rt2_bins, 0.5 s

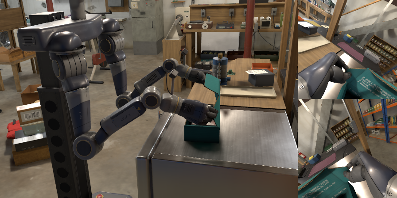R 597 -145 1002, 57 71 -42, 78 -63 -1, 0, tips 14 40 124, 17 52 125, 6 44 67, -10 41 59, -21 40 54. L 589 141 1001, 60 -67 -43, -74 -67 0, 0, tips 14 -39 124, 17 -51 125, 7 -44 65, -10 -41 58, -22 -41 53. Base. Camera 630 -1154 1438, -25 90 -36, 97 25 -5

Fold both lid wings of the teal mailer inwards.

0 110 145 128 128 128 91 255 129 128 128 128 128 128 128 128 126 128 129 126 128 128 126 111 110 129 128 128 165 255 128 128 128 128 128 128 128 128 126 128 127 127 128 128 127 128 128 128
